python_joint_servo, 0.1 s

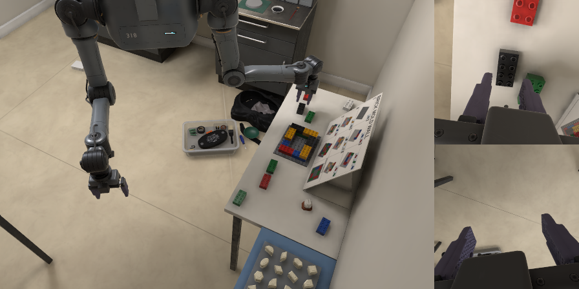R joints 7 0 -6 94 2 -101 4, 468 -205 119, 0 0 -100, 0 -100 0, 94. L joints -2 4 87 90 35 -95 30, 4 648 71, 1 0 -100, 48 88 0, 40. Torso joints 659. Base. Camera 1117 143 1193, -62 5 -79, 9 100 -1
right.servo_j([0.115, -0.007, -0.103, 1.648, 0.031, -1.764, 0.073])
right.gripper.move(0.094)
left.servo_j([-0.037, 0.062, 1.517, 1.577, 0.604, -1.655, 0.520])
left.gripper.move(0.040)
torso.move(0.659)
base.move(0.000, 0.000, 0.000)

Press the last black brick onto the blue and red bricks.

right.servo_j([0.115, -0.006, -0.104, 1.648, 0.031, -1.763, 0.073])
left.servo_j([-0.039, 0.061, 1.513, 1.578, 0.606, -1.652, 0.523])
